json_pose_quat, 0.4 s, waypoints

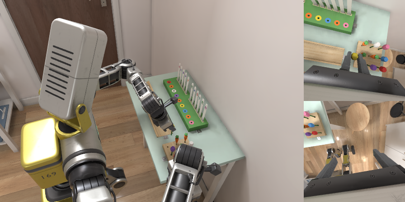R 298 -286 261, 0 0 -100, 0 -100 0, 110. L 437 44 125, 49 -4 -87, -7 -100 1, 20. Base. Camera 114 -502 947, 26 64 -72, 93 -37 1
{"right": {"position": [0.298, -0.286, 0.261], "rotation": [0.000, -1.000, 0.001, 0.000], "gripper": 0.110}, "left": {"position": [0.437, 0.044, 0.125], "rotation": [0.012, 0.966, -0.034, 0.254], "gripper": 0.020}, "base": [0.000, 0.000, 0.000]}

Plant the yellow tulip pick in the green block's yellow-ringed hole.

{"left": {"position": [0.545, 0.168, 0.128], "rotation": [0.022, 0.966, -0.031, 0.254], "gripper": 0.000}}
